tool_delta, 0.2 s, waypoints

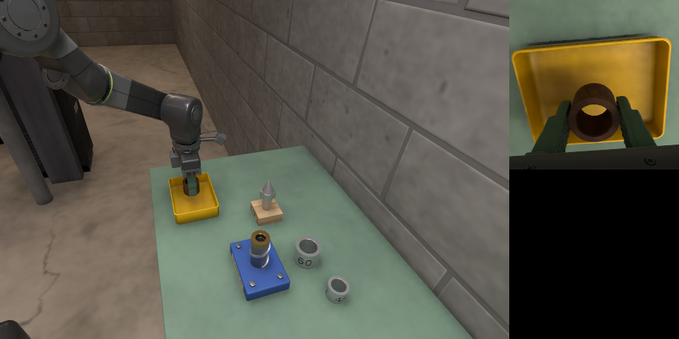R -153 535 636, 0 100 0, 33 0 -95, 45. Camera 600, 3 60 80, 100 -5 0

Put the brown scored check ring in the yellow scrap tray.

R499499526500500500490
